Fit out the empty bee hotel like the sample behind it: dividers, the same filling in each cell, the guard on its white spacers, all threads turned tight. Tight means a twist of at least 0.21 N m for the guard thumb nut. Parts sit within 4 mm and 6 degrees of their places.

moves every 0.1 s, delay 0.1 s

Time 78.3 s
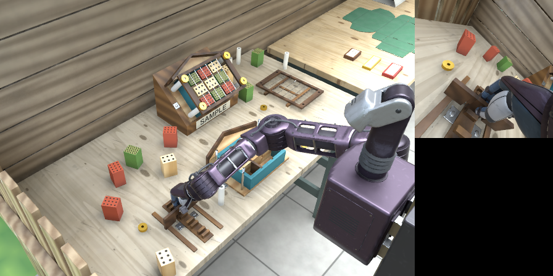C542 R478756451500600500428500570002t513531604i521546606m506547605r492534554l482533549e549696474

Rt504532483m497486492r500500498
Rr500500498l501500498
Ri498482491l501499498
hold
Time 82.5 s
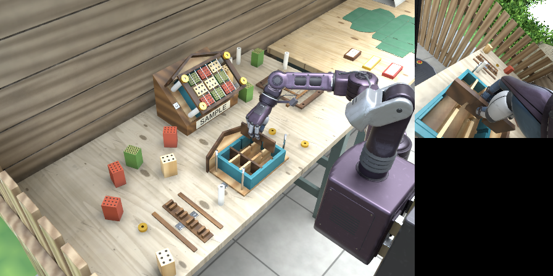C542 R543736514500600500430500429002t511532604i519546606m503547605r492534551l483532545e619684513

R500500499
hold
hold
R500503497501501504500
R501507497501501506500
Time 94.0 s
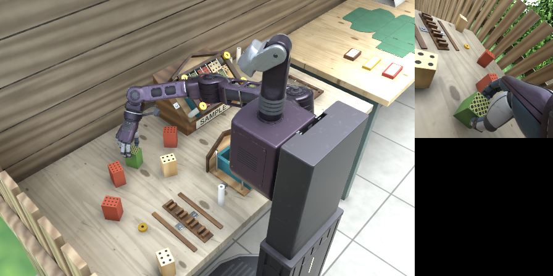C542 R432750510500600500462500408038t513512605i520564606m505563606r492534555l482533550e503695528

Rt500499500i500494500m500499500
Ri500494500
Rt500507499i500497499m500496498
R500498499500499500500t501517497i500496498m500493497r500500498l500500498e498495499
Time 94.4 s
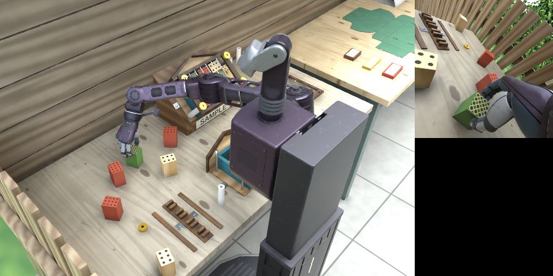C542 R432750510500600500462500408037t512510605i520559606m505561606r492534555l482533550e503695528

R501489499500497500500t502523496i499494498m500490497
R504478500500494500500t502520496i499493498m499491497r500500497l501500498
R518472503500489500500i499491498m499490497l501500498
R533472507500484500500r500500498e519482528
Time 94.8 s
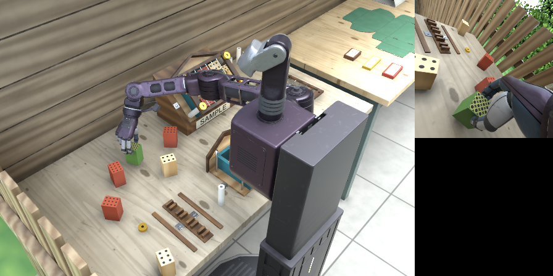C542 R433744510500600500467500406034t513514604i520561605m505560605r492534553l482533548e503692529

R546476511500482500500r500500498l500500498e530478536
R554481512500482500500e536474537
R557484512500482499500t501519496r500500498l500500498e537472533
R558485512500481499500
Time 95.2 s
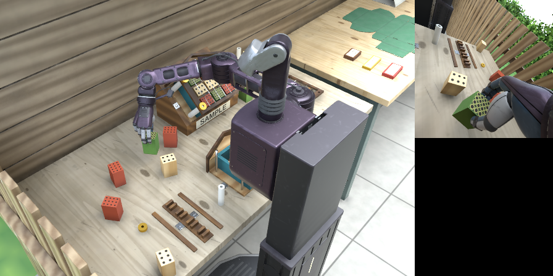C542 R451736514499600501490501400034t513514604i520560605m505560605r492534551l482533546e513684542

R557486512500481499500r500500498l500501498
R557486512499481499500
R557485512500481499500
R556485512500481499500r500501499l500501499e534457511
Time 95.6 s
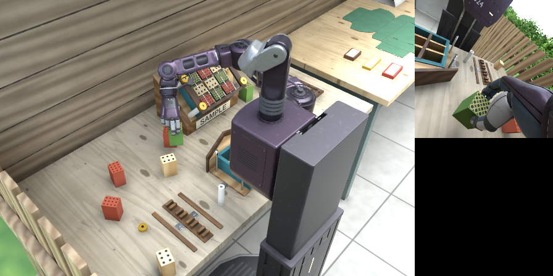C542 R473730519499600500516500401034t513514604i520560605m505560605r492534549l482534544e529678552

R556486510500481499500e531444505
R557485507500482498500e532451502
R556486498500482498500e533471502
R553486491500480499500t500519496r500501499e530478501
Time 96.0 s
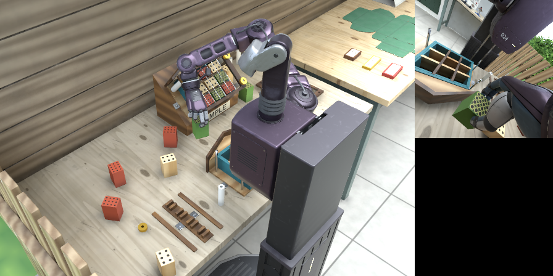C542 R495725523499600501540501408034t513514604i520560605m505560605r492535548l482535543e542662556

R546488480500480499500e520477497
R540491471500479499500e510479495
R532499463500481499500e498487495
R525508463499484499500e489497497
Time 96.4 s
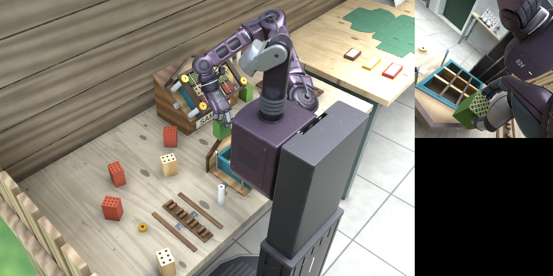C542 R513721515499600501563501423034t512514604i520560605m505560605r492535547l482535543e551653555

R515516475499490499500
R507520488
R502515496
hold
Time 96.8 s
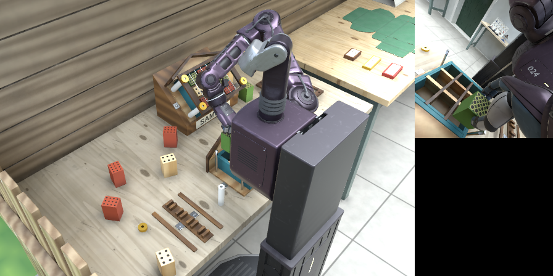C542 R518727507500600500572500431034t512514604i520560605m505560605r492535547l482535543e547653555

R499500499
hold
hold
hold
R501510499500500501500
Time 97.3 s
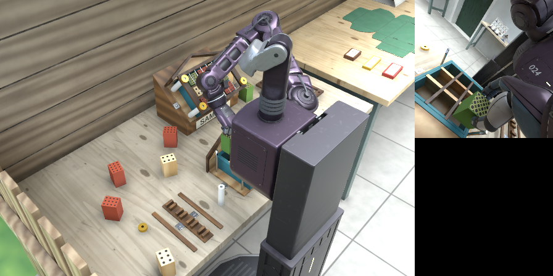C542 R518727507500600500572500431034t512514604i520560605m505560605r492535547l482535543e547654555

R501519498500500503500
R501523498e496511502
R500521499
R500526499
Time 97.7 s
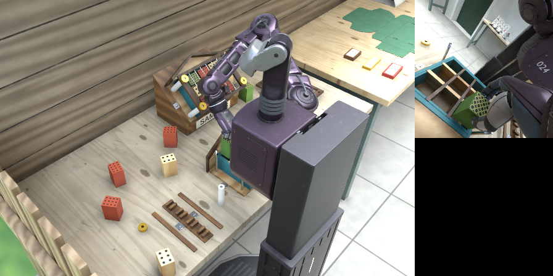C542 R519734507497600500572502431034t512514604i520560605m505560605r492535547l482535543e546658556

R500531499
R500529499e497527505
R500521499
R500511499
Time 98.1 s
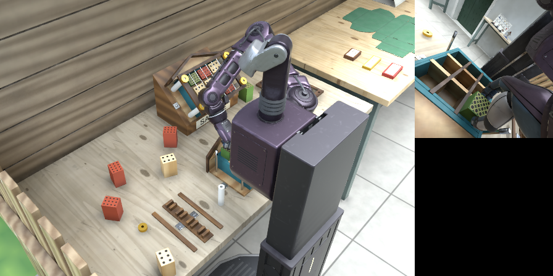C542 R519745506498600500572502431034t512514604i520560605m505560605r492535547l482535543e543666557

hold
hold
hold
R500501499t501510499i499495500m500495499
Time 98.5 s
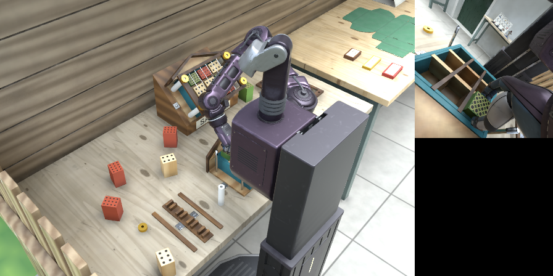C542 R519747507497600500572502431034t512514604i520560605m505560605r492535547l482535543e543669557

Rt500499500i500499500m500499500
Rt500498500i500502500m500502500
R499498499t500496500i500505500m500504500
R499488499500501500500t500491500i500512500m500513500r500500501l500500501
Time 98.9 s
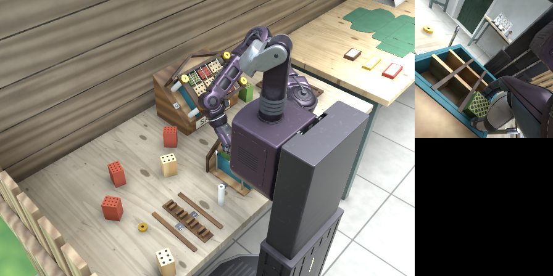C542 R519748506497600500572502431037t512511605i520561605m505561605r492535547l482535543e543669557

R499477499500503500500t500489500i500513500m500514500r500500503l500499503
R497469498500509500500t500494500m500510500r500499503
R494468497500516500500t500499500i500504500r500499506l501499504e517481500
R487470496500520499500l500500503
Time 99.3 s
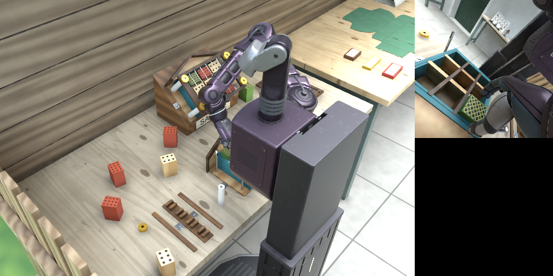C542 R518740506497600500568502427059t512502605i520574605m505574605r492535550l482534545e546665557

R481475496500521499500
R472480495500521500500l500500501
R467487493500521500500r500500501l501499502
R460492491499521500500e481495494
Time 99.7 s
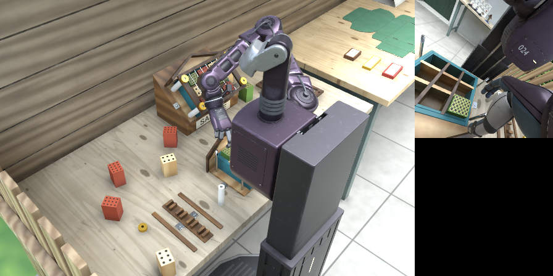C542 R511730505498600501545502411059t512504605i520575606m505575605r492534554l482534548e549659557

R457496491499521500500l500500501e478496493
R455499491500521500500e476497492
R454500491500521501500
R454500491500521501500e478506494
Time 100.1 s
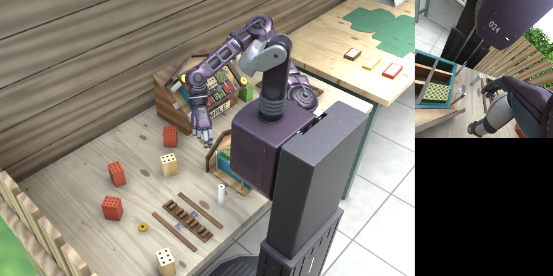C542 R495728502499600501518501402059t512504605i520575606m505575605r492534555l482533550e541657554

R455500491500521501500e477508493
R455501491500521500500e475504490
R455501491500521500500e474499487
R454501490500522501500e474497485
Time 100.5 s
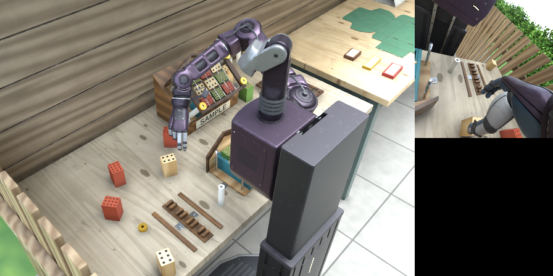C542 R477728499499600501489501401059t512504605i520575606m505575605r492534555l482533550e531659551

R455500491500521501500e475500485
R455500491500521501500l500499500e476503485
R454501491500521501500e475505484
R454501490500522501500e475504482
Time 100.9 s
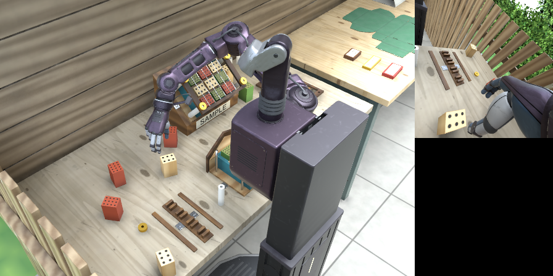C542 R461728496500600501464500407059t512504605i520575606m505575605r492534555l482533550e521659545

R455500490500521500500
R454501490501521500500
R453502491501521501500e473502473
R457505492501521501500e476505474
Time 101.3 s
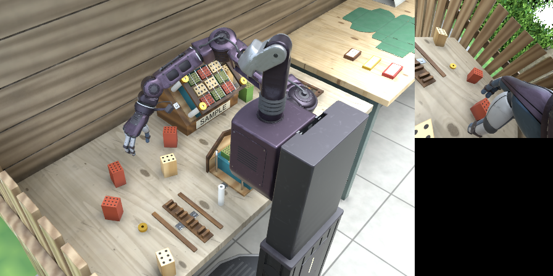C542 R443728493501600500439500421059t512504605i520575606m505575605r492534555l482532550e510660536

R461510492500521501500e476510474
R466520493500518501500e479520478
R472529494500513501500e482529482
R483532497501507501500e488533490
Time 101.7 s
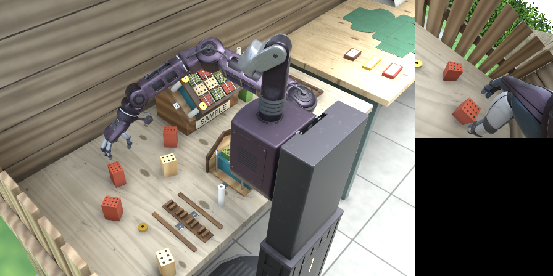C542 R426730490501600500419500441059t512504605i520575606m505575605r492534555l482532550e501665526

R493528499e494528496
R499517499
R501506499
hold
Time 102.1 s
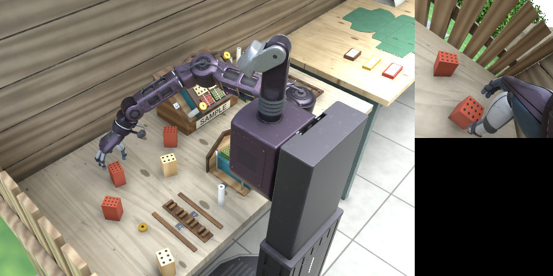C542 R420742489500600500414500448059t512504605i520575606m505575605r492534555l482532550e498675524

R501500500500500500500
hold
hold
R500507499t500504500i500496500m500495500
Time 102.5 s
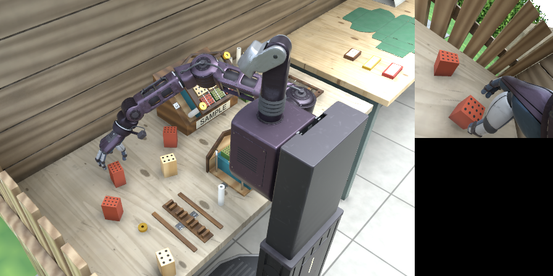C542 R420742489500600500414500448059t512504605i520575606m505575605r492534555l482532550e498675524

R500514498
R500519498i500496500m500495500
R501518499500500500500t500504500i500496500m500495500
R501511499t500504500i500496500m500495500e504522504
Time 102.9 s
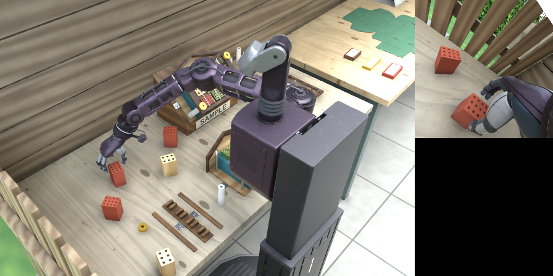C542 R420747489500600500414500448051t512507605i520571606m505570605r492534555l482532550e497679523

Ri500495500m500495500e503517504
Rt500504500i500495500m500495500
Rt500504500i500495500m500495500
Rt500504500i500495500m500495500
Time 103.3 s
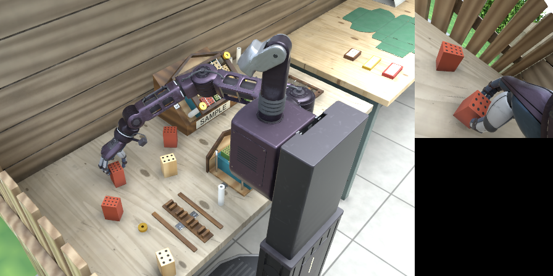C542 R420750489500600500414500449042t512511605i520566606m505565605r492534555l482532550e498685524

Rt500504500i500495500m500500499
Rt500499500i500494500m500501500
Rt501505499i500498499m500497499
Rt501512498i499495499m500493499r500500498l501501499
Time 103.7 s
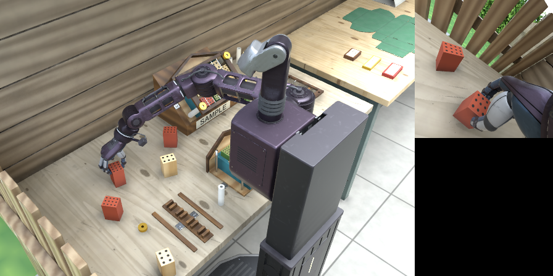C542 R420750489500600500414500449037t512513605i520562606m505563605r492534555l482532550e498684524

R501498500t502520496i499493498m500490497l501501498
R501489500500502500500i499491498r500500497
R503478501500504500500t501519496i499490498m500490497l500500498e504490508
R511468507500508500500r500500498l500500498e512481519
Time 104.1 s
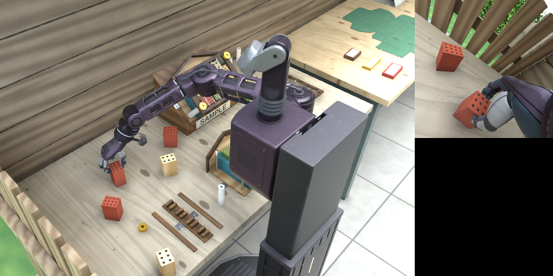C542 R420749489500600500414500449034t513515604i520562605m505562605r492534553l482533548e498683524

R520461515500512500500r500500498e520472527
R528461522500514500500r500500498l500500498e525462529
R532465524500513500500
R534471526500513500500r499500498l500501498
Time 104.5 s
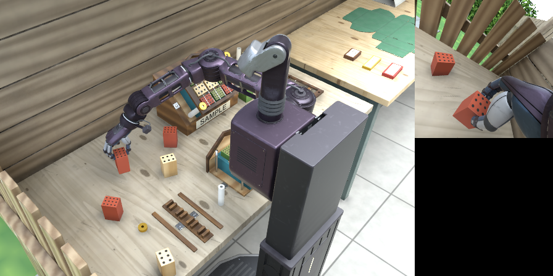C542 R425737493500600500409500460034t513515604i520561605m505561605r492534551l482533546e505673533

R532480524500512500500
R524494518500509499500
R514505510500505499500r500501498l500501499
R505507503
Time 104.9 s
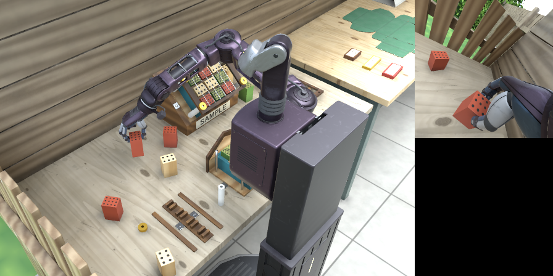C542 R439727504499600500403499477034t513515604i520561605m505561605r491534549l482534544e516663542

R501503499
R501500498
hold
hold
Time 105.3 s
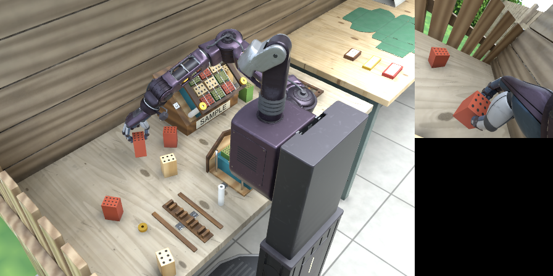C542 R440729505500600500402500478034t513515604i520561605m505561605r492535547l482535543e517664543

hold
B499500500
B494502500
B484505500
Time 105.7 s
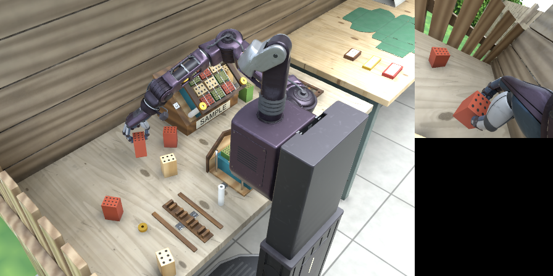C542 R440730505500600500402500478034t513515604i520561605m505561605r492535547l482535543e517664543

B472508500
B460511500
B451514500
B444517500
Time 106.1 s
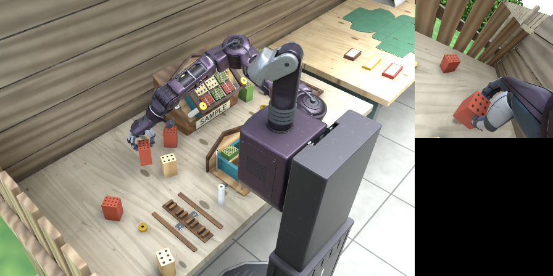C542 R446730495500600500402500478034t513515604i520561605m505561605r492535547l482535543e523664534

B440518499
B437519499
B437518500
B439518500
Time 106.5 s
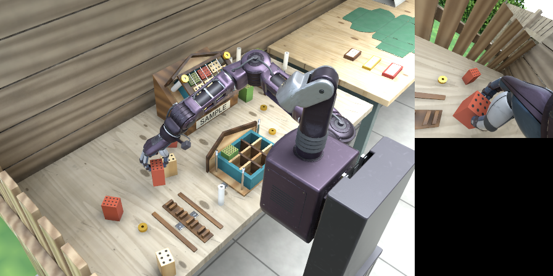C542 R460729469500600500402500479034t513515604i520561605m505561605r492535547l482535543e536664511

B444516500
B451514499
B461511500
B470509500
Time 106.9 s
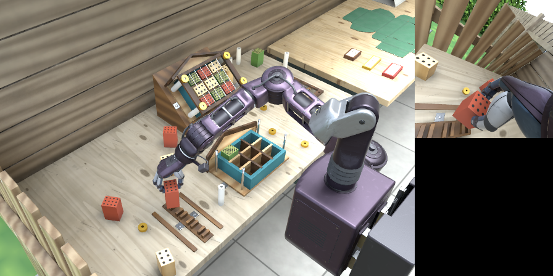C542 R471729450500600501402500479034t513515604i520561605m505561605r492535547l482535543e548664489

B482506500
hold
hold
hold
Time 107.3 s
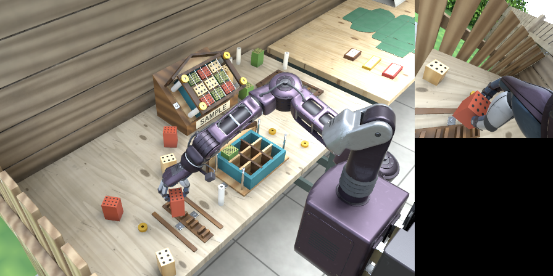C542 R476729442500600501402500479034t513515604i520561605m505561605r492535547l482535543e553664481

hold
hold
R502486498500504500500
R504475501500509500500
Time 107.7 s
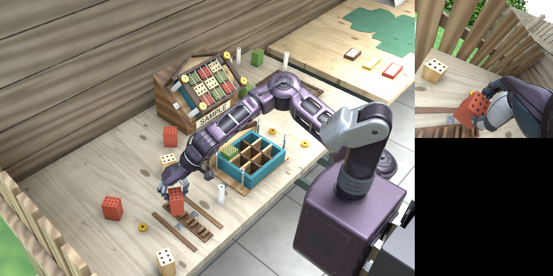C542 R475729443500600500402500479034t513515604i520561605m505561605r492535547l482535543e552664481

R509465506500514500500
R517463511500517500500
R527469519501519500500e527474508
R535479525500519500500e534479512
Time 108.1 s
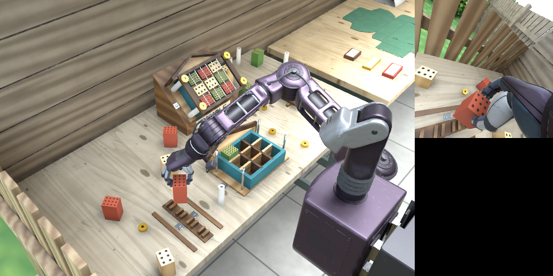C542 R479718445500600500400500495034t513515604i520561605m505561605r492535547l482535543e557657482

R541488531500519500500
R545495533500518500500
R546499534500517499500
R546499533500517499500e546499513
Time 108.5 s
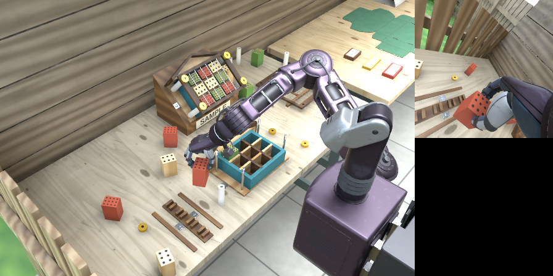C542 R494712457499600500402499521034t513515604i520561605m505561605r492535547l482535543e572651488

R545500533500517499500e546500510
R546500533501518499500e548502509
R546500533501517499500e549506507
R545500534500517499500e550508504
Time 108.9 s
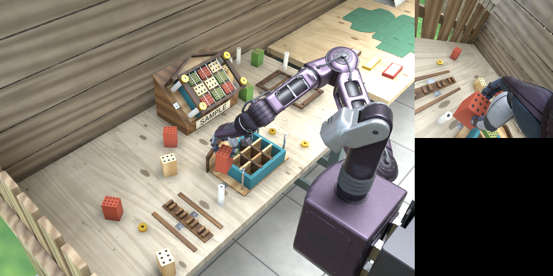C542 R514712472499600500411499546034t513515604i520561605m505561605r492535547l482535543e591652493

R544505533500518499500e547512502
R542510531500518499500e544516501
R534523525500514499500e532520501
R525532518500509499500
